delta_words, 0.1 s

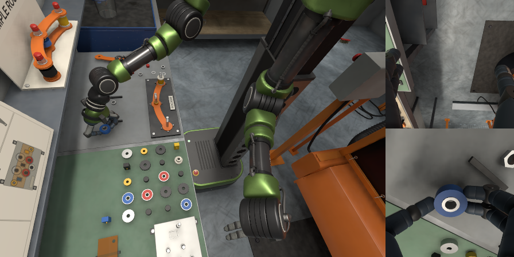R -280 679 388, 0 100 0, 60 0 80, 33, tips 0 -26 129, 12 24 130, -12 24 130. L 255 606 30, -1 100 -9, 99 2 13, 126, tips 0 75 145, 12 -74 147, -12 -74 147. Base. Camera 702, 10 84 53, 99 -12 0

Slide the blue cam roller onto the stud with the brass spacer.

R right 31 up 16 away 23 tipaway 0 close 15t500505498i500495498m500495498 L right 0 B500500500
